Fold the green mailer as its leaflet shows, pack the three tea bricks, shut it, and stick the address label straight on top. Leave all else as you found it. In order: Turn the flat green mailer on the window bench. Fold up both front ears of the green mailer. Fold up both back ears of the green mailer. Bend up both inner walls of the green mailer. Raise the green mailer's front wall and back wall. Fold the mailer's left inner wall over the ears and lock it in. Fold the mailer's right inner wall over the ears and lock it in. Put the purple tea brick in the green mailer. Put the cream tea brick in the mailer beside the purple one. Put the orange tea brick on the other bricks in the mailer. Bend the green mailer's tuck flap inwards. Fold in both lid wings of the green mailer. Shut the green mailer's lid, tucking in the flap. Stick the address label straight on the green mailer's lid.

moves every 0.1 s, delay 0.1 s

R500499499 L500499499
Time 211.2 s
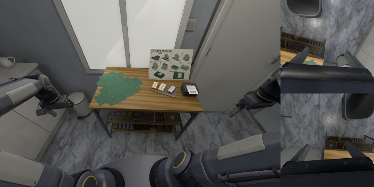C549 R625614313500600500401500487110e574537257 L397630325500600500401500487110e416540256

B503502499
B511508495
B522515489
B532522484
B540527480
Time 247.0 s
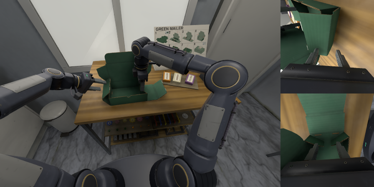C549 R503609358501600500516500401055e563551307 L448607358559563551432572489053e415541256

L507504499502497516500
L504506499501497518500
L502507499501497519500
L502507499502497519500
L502508499502497519500
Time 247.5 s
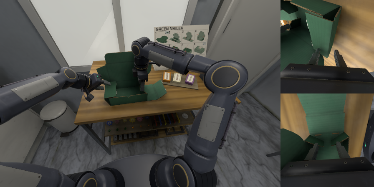C549 R503609358500600500516500401054e563551307 L452608359536573558416552486043e419539252

L501510499502498519500
L501514499501498519500
L501518499500498520500
R500508499 L502523499499499521500
R499502499 L502528499499499521500
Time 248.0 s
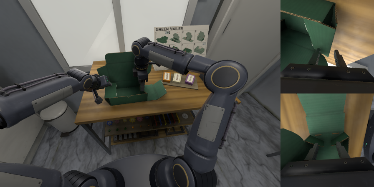C549 R504609359501600501516501401054e563551308 L452608359509575566404525485043e422537252

R499497500 L501533499497500521472
R499497501 L494539498494500515500
L487545497491499509500
R500502502 L500501502500500500510
R499502503
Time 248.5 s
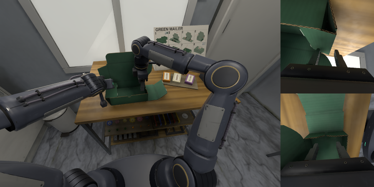C549 R503608358500600500516500401054e562551308 L453607360495568573401508486043e424537253

L499502504497500504513
hold
hold
L497505500
L497504500
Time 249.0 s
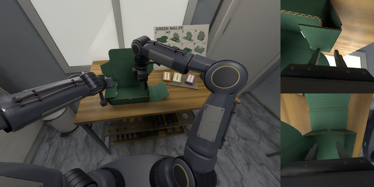C549 R503608358500600500516500401054e562551307 L454605359496568573401509486042e425536251

L497503499
hold
L497501499
hold
L498500500
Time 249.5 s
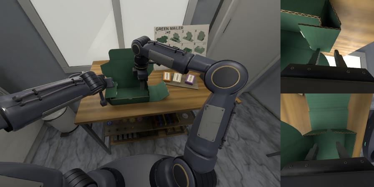C549 R503608358500600500516500401054e562551307 L454605359495569572401508486042e425536251

R500500499500500500540 L498501500
R503493498500501500500
R507484497500502500500
R514485497501503500500
R521493498501503500500
